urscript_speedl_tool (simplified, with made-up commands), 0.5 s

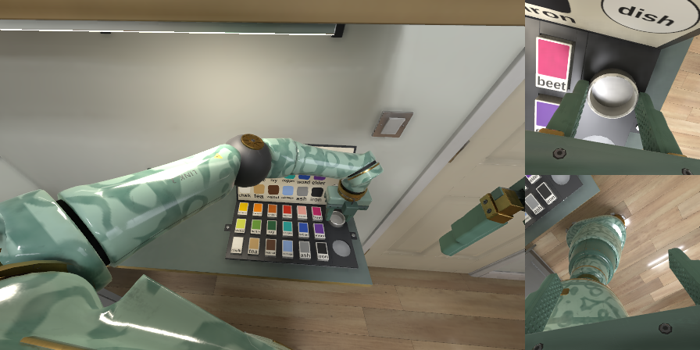R 274 219 77, 0 100 0, 91 0 -41, 110. L 235 534 334, 1 100 0, 100 -1 -7, 49. Base. Head 24 46. Camera 565, 0 72 69, 100 0 0

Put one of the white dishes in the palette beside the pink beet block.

right: speedl(in_tool([0.000, 0.000, 0.000, 0.00, 0.00, 0.00]), a=5)
right: rq_move(0)
left: speedl(in_tool([-0.001, -0.001, 0.001, 0.00, 0.00, 0.00]), a=5)
left: rq_move(106)
set_base([0.000, 0.000, 0.000])
set_head([0.00, 0.00])
